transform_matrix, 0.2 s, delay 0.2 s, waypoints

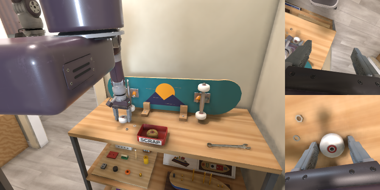R 490 -90 20, -1 0 -100, 22 98 -1, 70. L 328 150 351, 0 0 -100, 0 100 0, 94. Base. Camera -231 -328 495, 90 15 -41, 13 -99 -6
right matrix: -0.976 0.216 -0.011 0.490 0.216 0.976 -0.004 -0.090 0.010 -0.006 -1.000 0.020; gripper: 0.070
left matrix: -1.000 0.000 -0.002 0.328 0.000 1.000 0.001 0.150 0.002 0.001 -1.000 0.351; gripper: 0.094
base: 0.000 0.000 0.000

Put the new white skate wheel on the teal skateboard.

right matrix: -0.976 0.215 -0.009 0.490 0.215 0.977 0.002 -0.090 0.010 0.000 -1.000 0.020; gripper: 0.042
left matrix: -1.000 0.000 -0.001 0.328 0.000 1.000 0.001 0.150 0.001 0.001 -1.000 0.351
